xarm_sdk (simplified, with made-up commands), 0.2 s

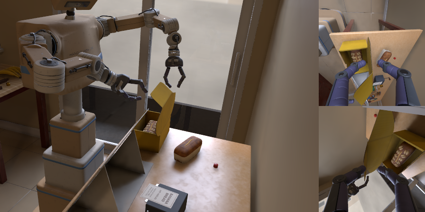R 419 -96 1137, 67 54 -50, -56 -7 -83, 28, tips 0 -23 146, 0 22 147. L 504 165 1108, 20 -35 -92, 98 7 19, 28, tips 0 22 146, 0 -22 147. Base. Camera 798 -1189 1628, -23 87 -42, 95 30 8
right.set_servo_cartesian([419.3, -96.4, 1137.4, -121.2, 14.6, -59.8])
right.set_gripper_position(188)
right.move_thumb(0.0, -22.6, 146.0)
right.move_index(0.0, 21.9, 146.5)
left.set_servo_cartesian([504.3, 164.9, 1108.2, 168.4, 20.8, 89.8])
left.set_gripper_position(187)
left.move_thumb(0.0, 22.2, 145.9)
left.move_index(0.0, -22.2, 146.7)
base.move(0.0, 0.0, 0.0)

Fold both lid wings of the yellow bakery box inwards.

right.set_servo_cartesian([434.3, -121.1, 1141.1, -133.4, 12.6, -68.0])
right.move_thumb(0.0, -23.1, 145.9)
right.move_index(0.0, 22.0, 146.4)
left.set_servo_cartesian([504.2, 165.5, 1108.3, 168.4, 20.8, 89.8])
left.move_thumb(0.0, 22.4, 145.9)
left.move_index(0.0, -22.7, 146.6)
base.move(0.0, -0.1, 0.0)
